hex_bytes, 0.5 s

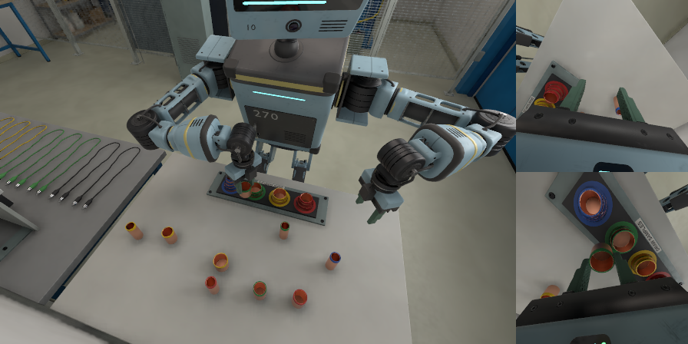R -45 625 482, 0 100 0, 74 0 68, 42. L 311 575 355, -1 100 0, 20 0 -98, 58. Base. Camera 727, 0 75 66, 100 0 0

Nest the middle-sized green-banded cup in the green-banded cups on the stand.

83AA30837800800800B3E800800800800800800793800800800
